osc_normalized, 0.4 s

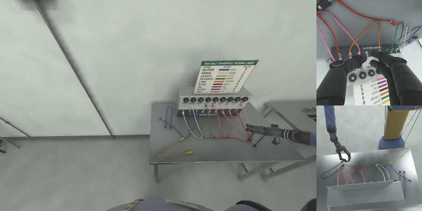R 613 -733 1051, 70 38 -60, -27 93 27, 8, tips 0 -17 176, 15 14 178, -15 13 178. Base. Camera 135 -13 1745, 73 -1 -68, -1 -100 -1

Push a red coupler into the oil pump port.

[-0.179, 0.492, -0.068, 0.001, 0.015, 0.446, 1.00, 0.000, 0.030, 0.000, 0.000, -0.027, 0.001, 0.000, -0.027, 0.001, 0.001, 0.000, 0.001]
